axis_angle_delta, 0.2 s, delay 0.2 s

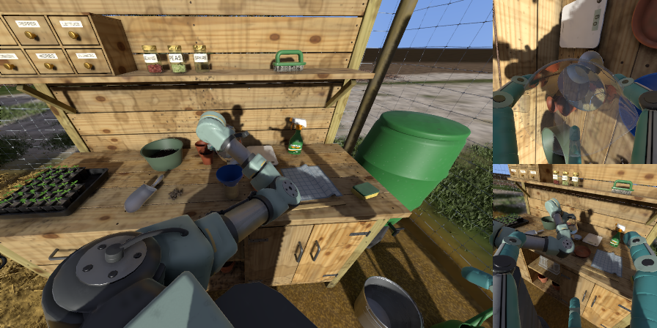R 344 -85 402, 31 93 -21, 84 -38 -40, 142, tips 0 -82 147, 71 41 147, -71 41 147. L 513 535 201, 61 41 -68, 0 -85 -52, 111, tips 0 64 147, 55 -33 147, -54 -31 147. Camera 93 58 557, 61 54 -58, 66 -75 0

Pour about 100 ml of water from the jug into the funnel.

right position: 0.0 0.0 0.0; rotation: 0.40 -0.91 -0.13 0.1
left position: 0.2 -0.3 0.0; rotation: 0.66 -0.65 -0.37 2.1; gripper: 9.5; thumb: 0.0 -2.2 0.1; index: -3.5 2.3 -0.4; middle: 3.4 2.0 -0.5
